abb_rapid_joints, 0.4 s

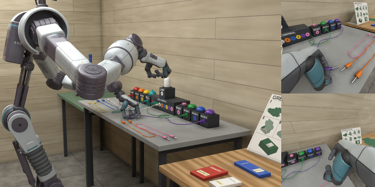R joints 24 65 -9 135 38 -80 93, 585 -340 303, 30 37 -88, 77 -64 0, 10, tips 24 37 133, 26 80 135, 9 54 92. L joints 43 39 -55 104 51 -51 38, 584 14 -1, -26 -40 -88, -92 37 11, 0, tips 25 -43 132, 27 -72 133, 9 -54 85. Torso joints 539. Base. Camera -358 -1963 553, 45 88 -17, 89 -46 -1
T_ROB_R: MoveAbsJ [24.5,65.3,-9.3,134.8,38.3,-80.3,93.2], vmax, fine, tool0;
T_ROB_R: g_MoveTo 10.2;
T_ROB_R: Set_thumb [24.1,36.7,133.1];
T_ROB_R: Set_index [25.9,80.1,135.1];
T_ROB_R: Set_middle [8.9,54.3,92.3];
T_ROB_L: MoveAbsJ [43.2,38.5,-55.2,103.7,51.2,-50.8,37.7], vmax, fine, tool0;
T_ROB_L: g_MoveTo 0.0;
T_ROB_L: Set_thumb [24.5,-43.4,131.9];
T_ROB_L: Set_index [27.3,-71.8,133.3];
T_ROB_L: Set_middle [8.8,-54.3,84.7];
Set_torso [539.1];
Set_base [0.0,0.0,0.0];

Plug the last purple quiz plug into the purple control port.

T_ROB_R: MoveAbsJ [24.6,65.2,-9.4,134.8,38.3,-80.3,93.2], vmax, fine, tool0;
T_ROB_R: g_MoveTo 10.0;
T_ROB_R: Set_thumb [24.1,36.3,132.9];
T_ROB_R: Set_index [25.3,79.7,135.0];
T_ROB_R: Set_middle [8.9,54.3,92.4];
T_ROB_L: MoveAbsJ [43.0,38.0,-55.6,102.5,49.2,-46.6,36.8], vmax, fine, tool0;
T_ROB_L: g_MoveTo 0.6;
T_ROB_L: Set_thumb [23.6,-42.5,132.2];
T_ROB_L: Set_index [27.1,-73.0,134.0];
T_ROB_L: Set_middle [8.8,-55.4,82.1];
Set_base [0.0,0.1,0.0];
